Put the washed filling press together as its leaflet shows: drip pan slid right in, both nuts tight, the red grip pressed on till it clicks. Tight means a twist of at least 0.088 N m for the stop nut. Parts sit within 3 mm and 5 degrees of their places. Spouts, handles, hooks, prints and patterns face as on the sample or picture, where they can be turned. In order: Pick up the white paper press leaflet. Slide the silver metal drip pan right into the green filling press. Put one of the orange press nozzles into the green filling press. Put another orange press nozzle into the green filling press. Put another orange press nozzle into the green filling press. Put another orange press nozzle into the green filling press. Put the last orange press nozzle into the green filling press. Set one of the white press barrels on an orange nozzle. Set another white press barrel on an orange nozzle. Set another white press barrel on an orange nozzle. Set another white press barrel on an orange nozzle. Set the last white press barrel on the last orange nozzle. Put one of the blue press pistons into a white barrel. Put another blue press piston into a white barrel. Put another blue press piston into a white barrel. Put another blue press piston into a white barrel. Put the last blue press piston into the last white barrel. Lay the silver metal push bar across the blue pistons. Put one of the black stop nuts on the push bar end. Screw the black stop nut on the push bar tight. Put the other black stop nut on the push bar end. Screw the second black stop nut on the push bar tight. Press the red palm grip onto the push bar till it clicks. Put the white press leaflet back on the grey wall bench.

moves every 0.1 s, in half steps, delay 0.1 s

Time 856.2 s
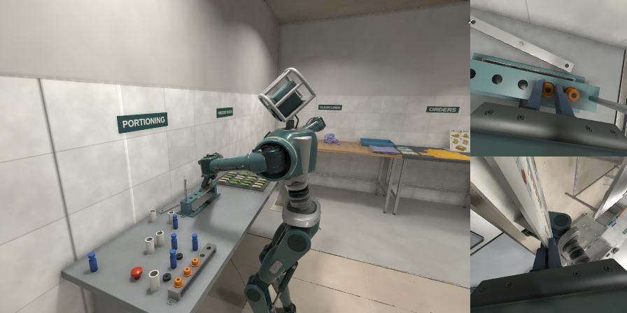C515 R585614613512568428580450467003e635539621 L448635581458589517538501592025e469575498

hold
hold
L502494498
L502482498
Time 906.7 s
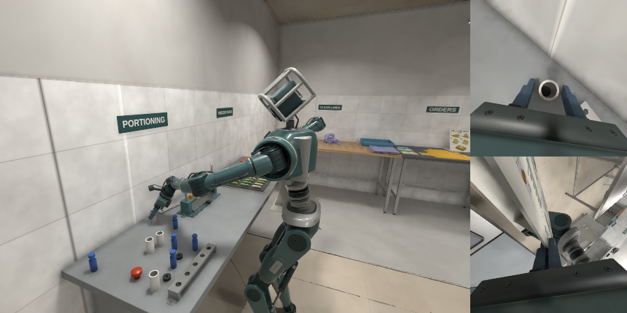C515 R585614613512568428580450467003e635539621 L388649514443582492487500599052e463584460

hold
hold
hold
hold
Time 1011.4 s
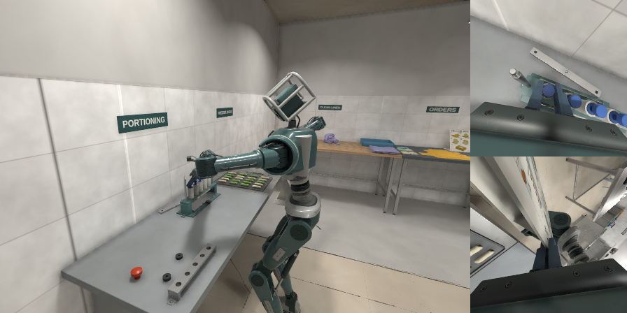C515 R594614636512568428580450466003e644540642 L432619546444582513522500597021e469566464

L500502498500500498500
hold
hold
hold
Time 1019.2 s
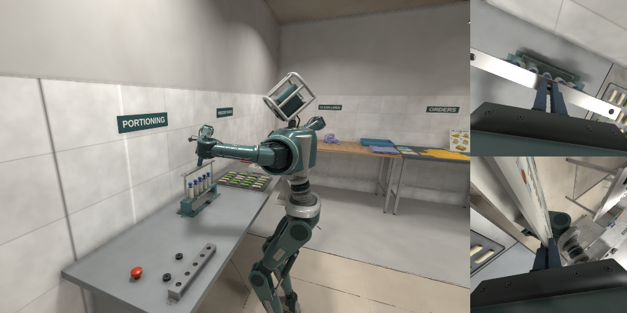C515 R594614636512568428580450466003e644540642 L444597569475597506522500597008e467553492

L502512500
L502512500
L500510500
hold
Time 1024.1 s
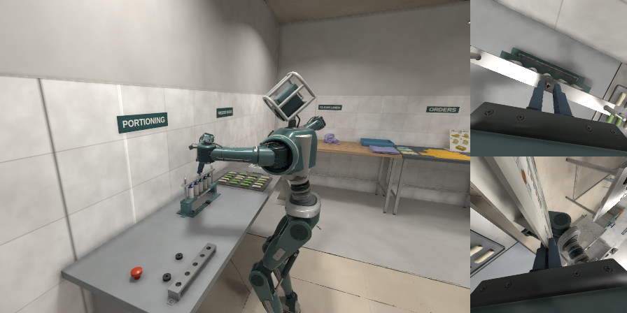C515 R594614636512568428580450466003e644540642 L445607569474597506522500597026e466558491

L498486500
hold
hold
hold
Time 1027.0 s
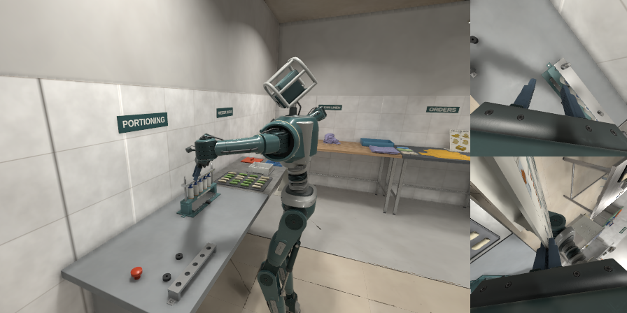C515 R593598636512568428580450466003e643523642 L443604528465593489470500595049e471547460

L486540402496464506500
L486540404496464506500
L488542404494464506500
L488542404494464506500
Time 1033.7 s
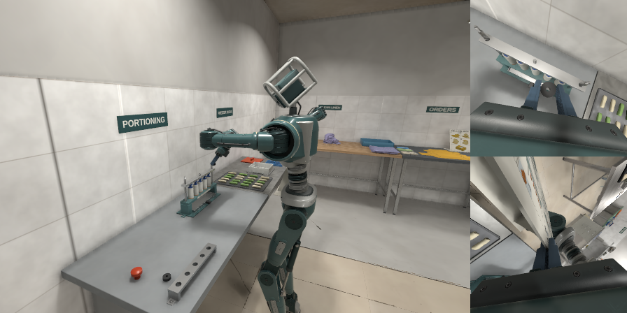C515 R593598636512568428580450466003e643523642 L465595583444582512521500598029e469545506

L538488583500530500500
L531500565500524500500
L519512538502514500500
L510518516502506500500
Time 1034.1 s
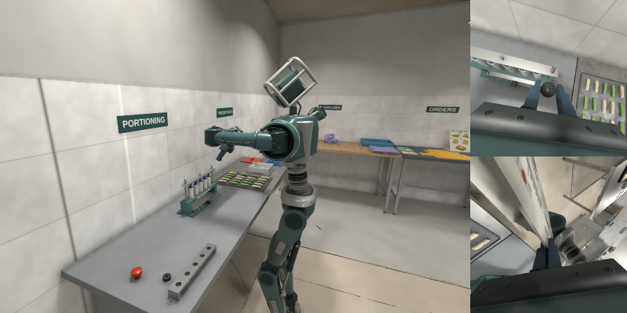C515 R594598636512568428580450466003e643523642 L472594597447582522538500593029e472545516

L504514504
hold
hold
hold
L490500502
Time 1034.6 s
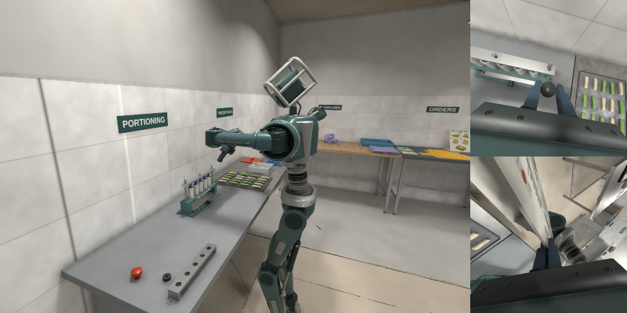C515 R593598636512568428580450466003e643523642 L473596598447582522539500592029e473546516

L480502506
L466504513
L458504517
L454504519
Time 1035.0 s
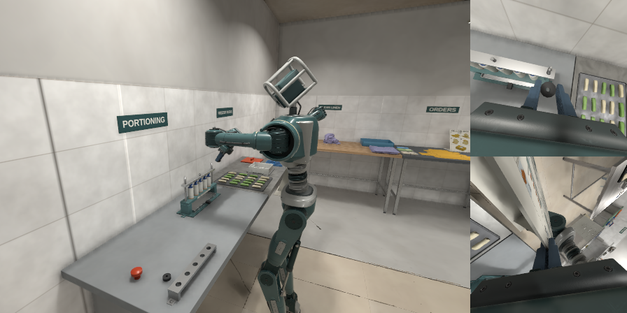C515 R593598636512568428580450466003e643523642 L468596599447582522539500592029e473546516

L454504519
L464504515
L476502509
L488500504
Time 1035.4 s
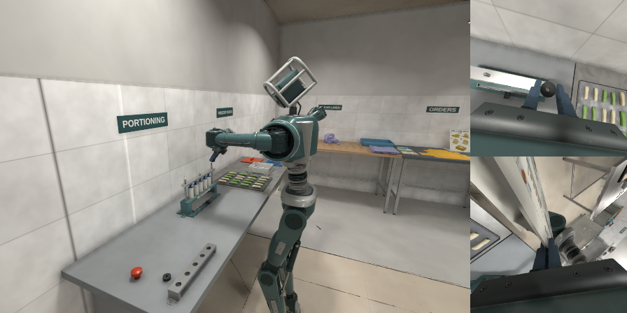C515 R593598636512568428580450466003e643523642 L459597603448582522539500592029e473547518

hold
hold
L500500500
L500504502
L500508502
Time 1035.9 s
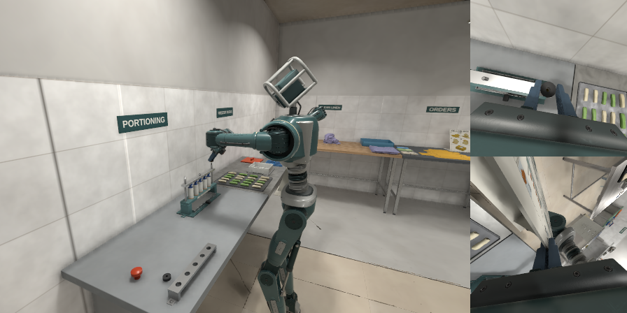C515 R593598636512568428580450466003e643523642 L458598604447582522539499592029e473547518

L500510500
L500510500
L500512500
L500512500
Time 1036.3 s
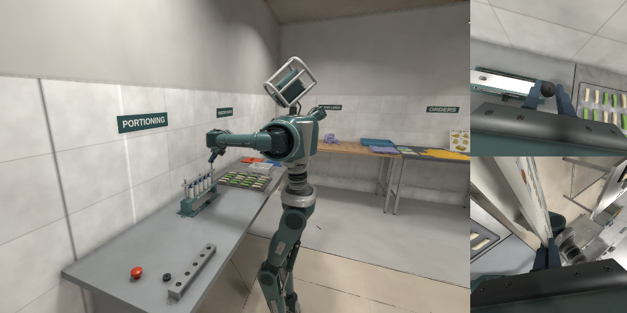C515 R593598636512568428580450466003e643523642 L458600604447582522539500592029e473548518

L500512500
L500512500
L500512500
L500514500
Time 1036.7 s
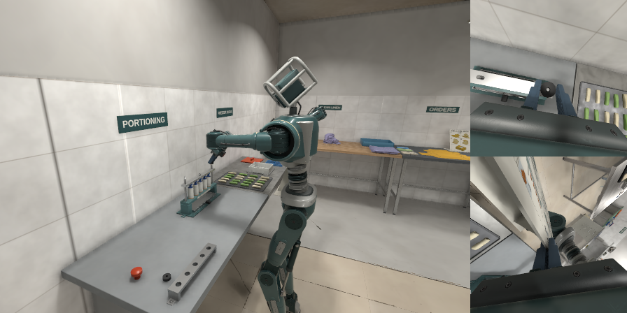C515 R594598636512568428580450466003e643523642 L458601604447582522539500592029e474549518

L500500500
hold
hold
hold
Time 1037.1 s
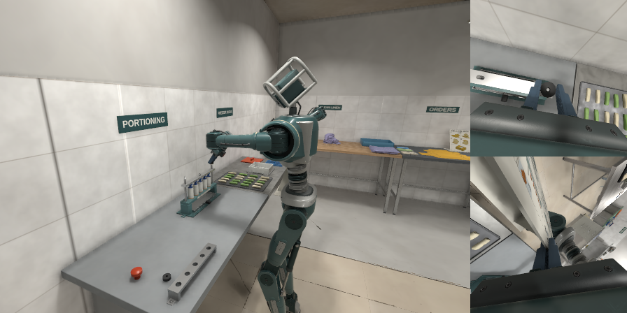C515 R593598636512568428580450466003e643523642 L458601604447582522539500592029e473549518

hold
hold
L500500502500500500510
L500502502500502500508
hold
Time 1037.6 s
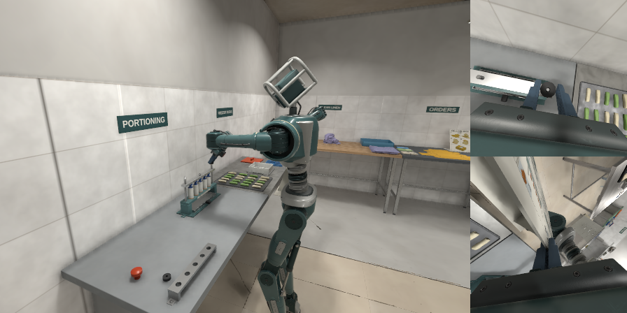C515 R593598636512568428580450466003e643523642 L458602604447582523539500592037e474549518

L500500498
L500498498500500498500
L500500500498500496500
L500502500496500492500
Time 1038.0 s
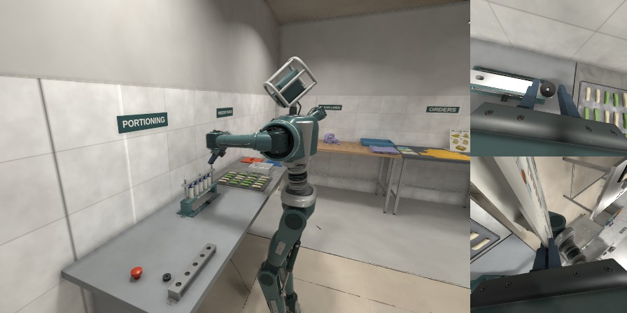C515 R593598636512568428580450466003e643523642 L458602604448582523539499592037e473549518

L502504500490498482500
L502504498489498474500
L502504498487500468500
L502506498485500466500
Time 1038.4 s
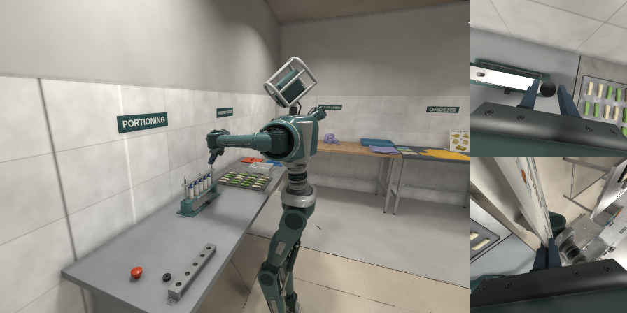C515 R593598636512568428580450466003e643523642 L458602604464592515539500592037e475549520

L504506498485500466500
L504506498487500466500
L504506498487500468500
L502506498487500472500
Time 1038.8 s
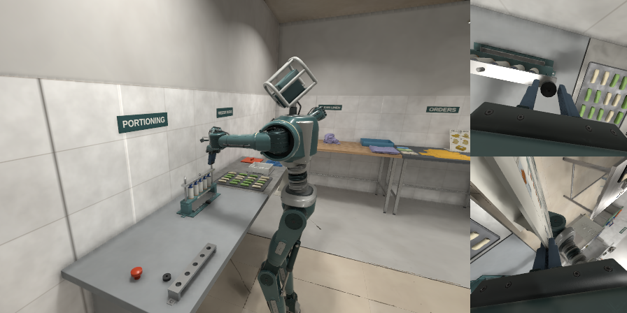C515 R593598636512568428580450466003e643523642 L459604603489599505539500592037e478550527

L502504500490500480500
L502502500494500486500
hold
hold
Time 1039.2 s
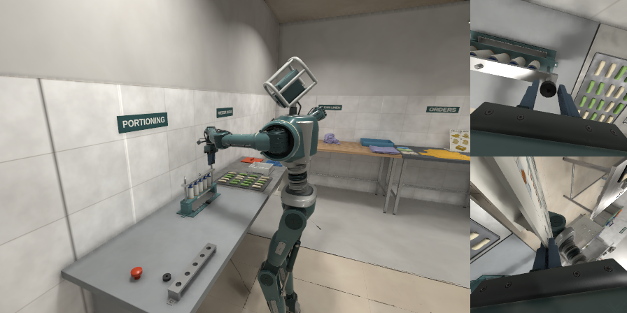C515 R593598636512568428580450466003e643523642 L459604603501600500539500592037e482550532

hold
L498500500500456502500
L498500500500412502500
L500500500500396500500e502502500
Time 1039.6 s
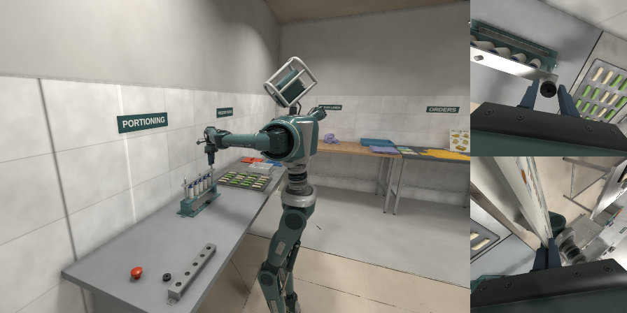C515 R593598636512568428580450466003e643523642 L459604603500600500508500600037e482551532

L500500500500396500500
L500500500500394502500
L500502500500394502500e500502498
L500500500500394500500
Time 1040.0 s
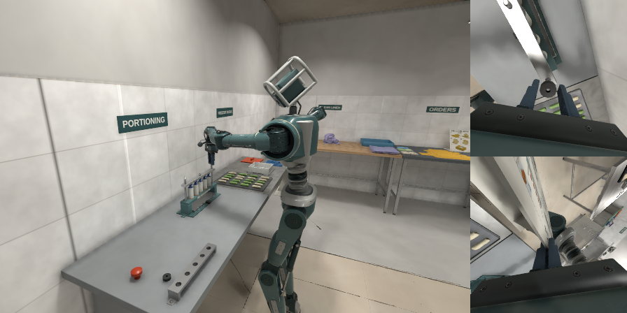C515 R593598636512568428580450466003e643523643 L459604603500600500436500577037e482551532

L500500500500394500500
L502500500500394500500
L500500500500394502500e498498496
L500500500500394502500
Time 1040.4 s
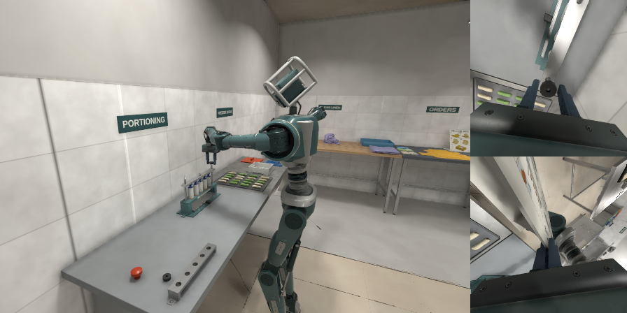C515 R593598636512568428580450466003e643523643 L459604603501600500402501518037e483552532

L500498498500394502500
L500498500502396500500
L500502500502396500500
L500502500500394500500
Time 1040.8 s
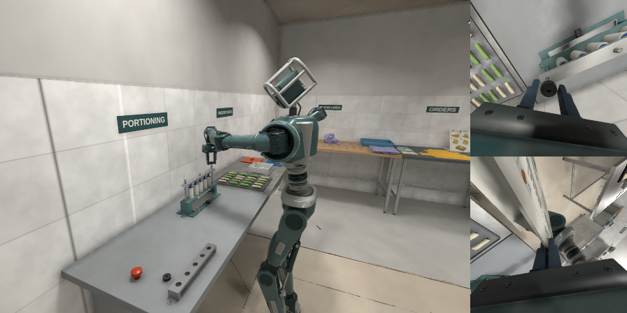C515 R593598636512568428580450466003e644524642 L459604603500600500424500436037e482553532

L500500500500394500500e502498502
L500500500500394502500
L500500500500394502500
L502502500500394500500
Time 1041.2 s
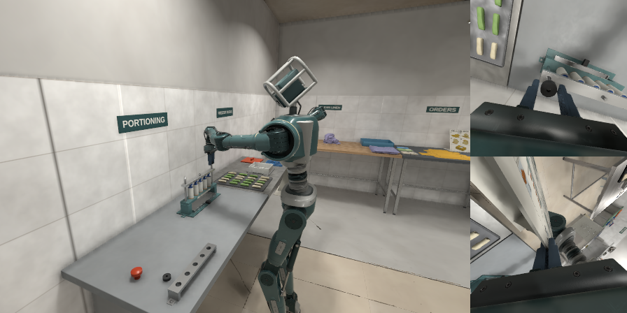C515 R593598636512568428580450466003e643523643 L459604603500600500482500402037e483553532

L500500500500394500500
L500500500500394500500e500500498
L500498500502396502500
L498498500500396502500
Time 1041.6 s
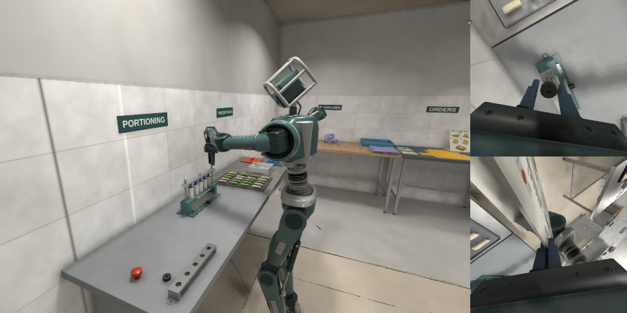C515 R593598636512568428580450466003e643523642 L459604603500600500557499418037e483554533

L500500500500394500500
L500500500500394500500
L500500500500408502488
L500502500500484500500
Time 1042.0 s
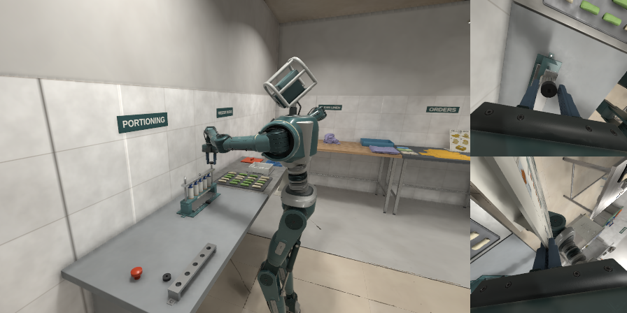C515 R593598636512568428580450466003e643523642 L459604603501600500598499481037e483555533

L500500500500564500500e498494496
L500500498500604500500
L500500498500612500500
L498500500500612498496
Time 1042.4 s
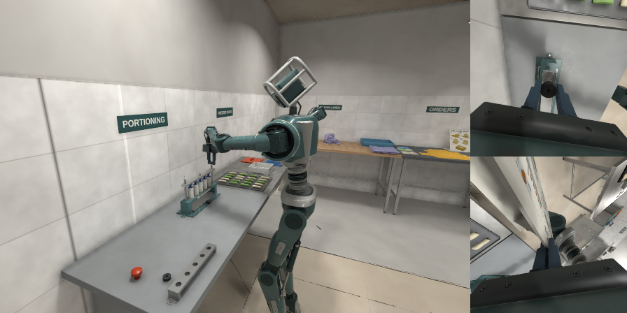C515 R593598636512568428580450466003e643523643 L459604603500600500574500433029e483555532

L498500500500610498500e498488500
L498500500500610500500
L498500500498612500500
L498500500500612500500
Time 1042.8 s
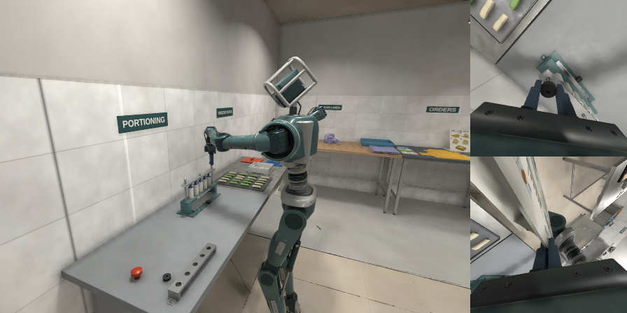C515 R594598636512568428580450466003e643523643 L459604603500600500500500400029e483554532

L498500500500610500500
L498500500498610500500
L498500500498612500500e500490500
L498500502500612500500
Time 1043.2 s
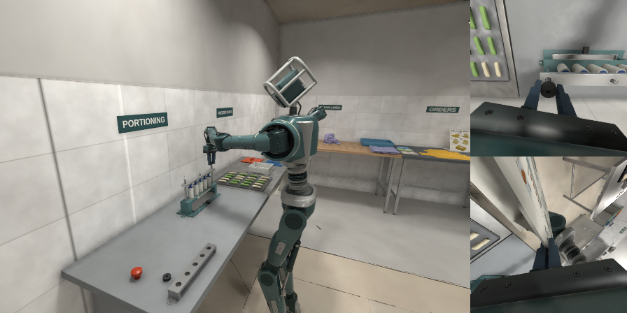C515 R594598636512568428580450466003e643523642 L459604603500600500427500432029e482553532

L498500502500612500500
L498500502498610500500
L498500502498610500500
L500500502500612498500e500492502
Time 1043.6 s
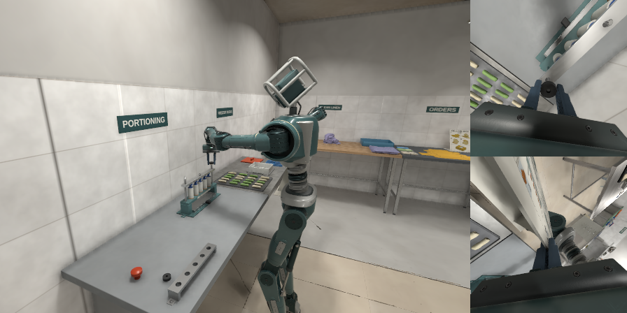C515 R594598636512568428580450466003e643523642 L459604603500600500400500508029e482552532

L500500502500612498500
L500500502500612498500
L500500502500612498500
L500500502498610498500
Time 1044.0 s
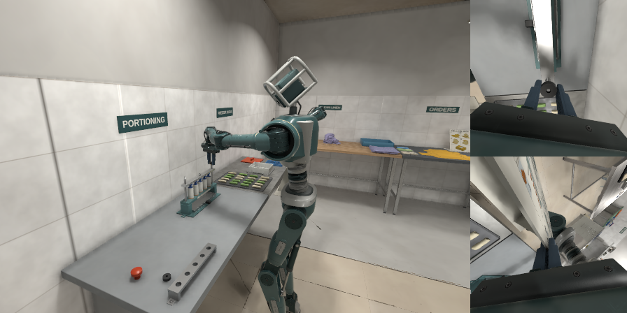C515 R594598636512568428580450466003e643523643 L459604603500600500439500579029e482551532

L500498502498610498500e502488502
L502498500500612498500
L502498500500612500500
L502498500498612500500
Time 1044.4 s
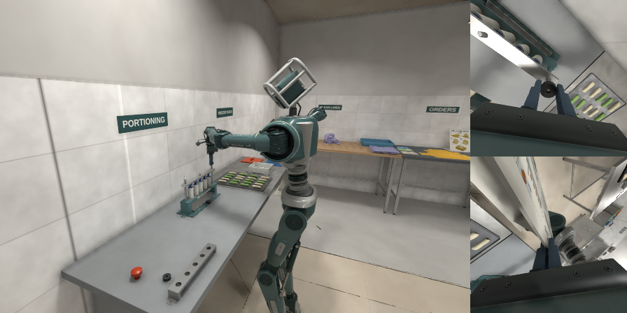C515 R593598636512568428580450466003e644524642 L459605603500600500517500599029e481550531

L502498500498610498500
L500498500498610498500
L500498500500604500500e500494500
L500498500500566500500
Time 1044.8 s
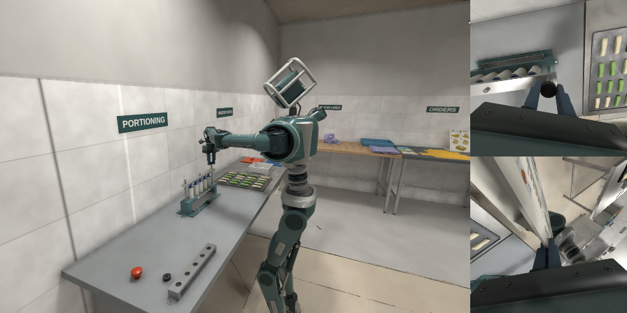C515 R593598636512568428580450466003e644524642 L459605603500600500577500564029e482551532

L500498498500524500500
hold
hold
L500500498500500500510
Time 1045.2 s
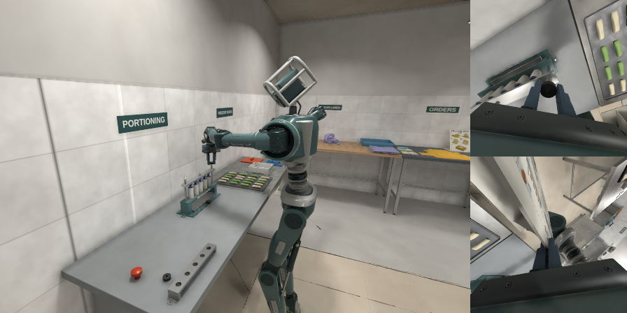C515 R593598636512568428580450466003e643523643 L459605603500600500588500547029e482550532

L500500498500492500508
L500500498500454500500
L500500500500412500500
L500500500500392500500e500498502
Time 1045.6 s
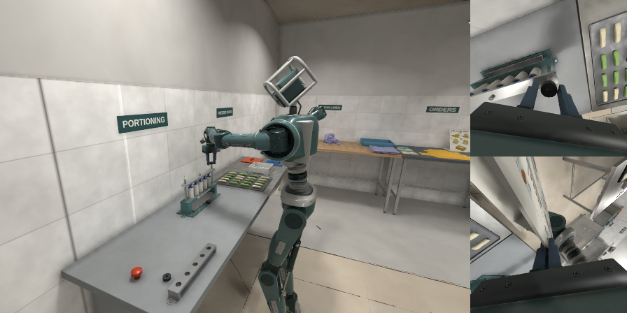C515 R593598636512568428580450466003e643523643 L459604603500600500575500566037e482550532

L502502500500390500500
L500500500500390502500
L500500500500388502500
L500500500500388500500
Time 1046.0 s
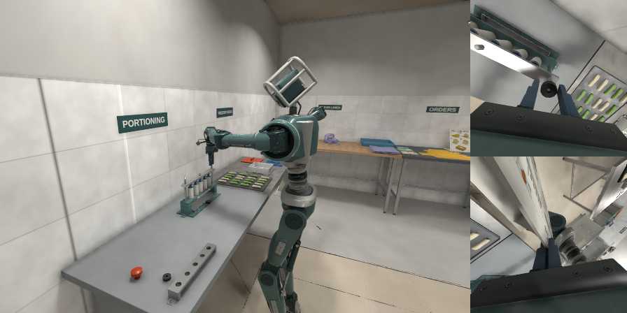C515 R593598636512568428580450466003e643523643 L459605603500600500492500600037e482551532

L500500500500390500500e500496500
L500500500500390500500
L500500500500388502500
L500500500500388502500
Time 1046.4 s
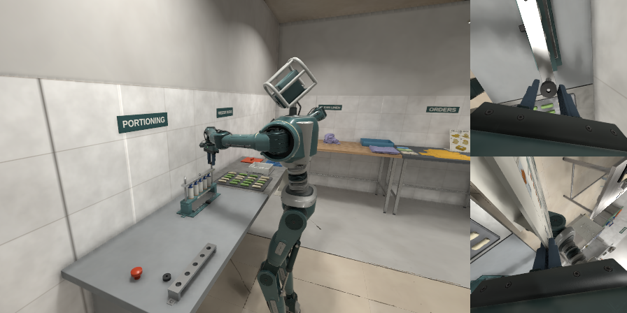C515 R593598636512568428580450466003e643524642 L459605603500600500428501570037e482551532

L500500500500390500500
L500500500502390500500
L500500500500388502500
L500500500500388500500e502500500
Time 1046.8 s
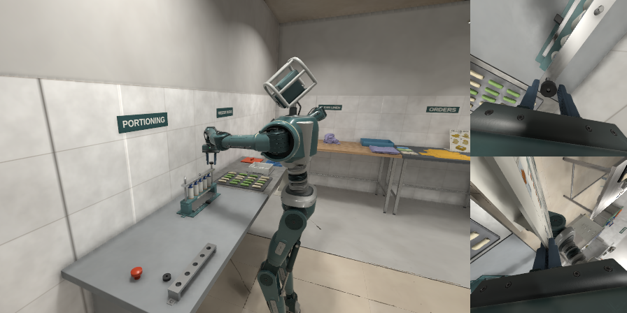C515 R593598636512568428580450466003e643523642 L459605603500600500400500494037e482552532

L502500500500390500500
L500500500500390502500
L500500500500388502500
L500500500502388500500e496498498
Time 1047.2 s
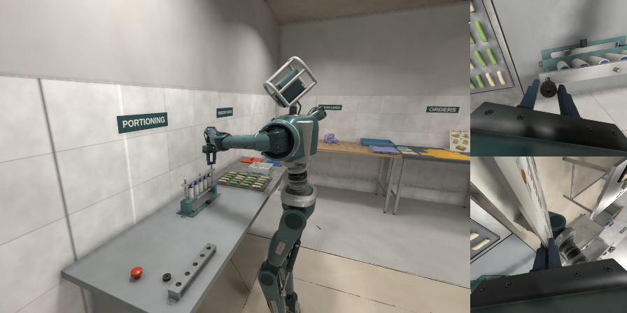C515 R593598636512568428580450466003e643523643 L459604603500600499445500416037e483553532

L500502500502390500500
L500500500500390500500
L500498500500388500500
L500500500500388502500
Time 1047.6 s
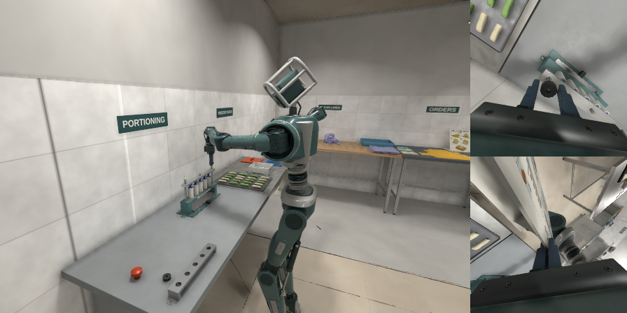C515 R593598636512568428580450466003e643523642 L459604603501600500524500403037e483554532

L500500498500390502500
L502500500500390500500
L500500500500388500500e502500500
L500500500500388502500
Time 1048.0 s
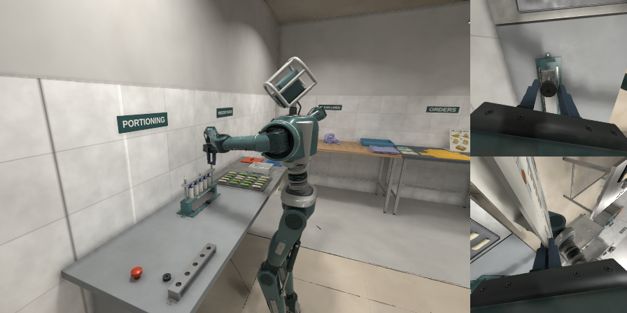C515 R593598636512568428580450466003e643523642 L459605603501600500588499452037e483555533

L498500500500404502488
L500502500500480500500
L500500500500564500500
L500500500500604500500
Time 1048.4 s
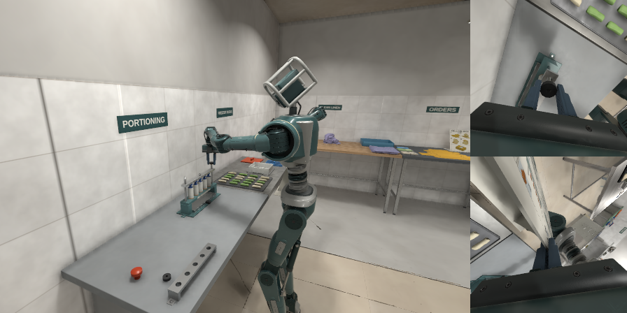C515 R593598636512568428580450466003e643523643 L459605603500600500595500468029e483556533

L500500500500612498500e498492498
L500500500500612498500
L500500500500610500500
L500500500500610500500
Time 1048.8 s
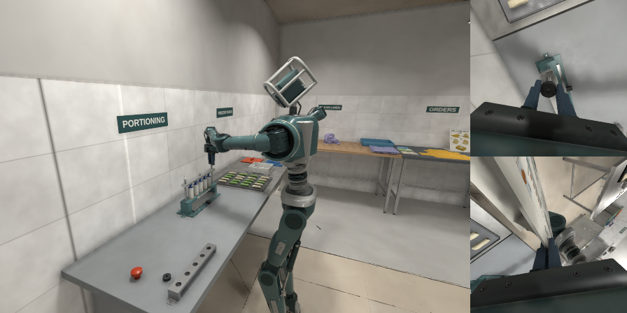C515 R593598636512568428580450466003e643523643 L459605603500600500540500409029e483555532

L500500500500612498500e498492500
L500500500498612498500
L500500500498610500500
L500500500500610500500
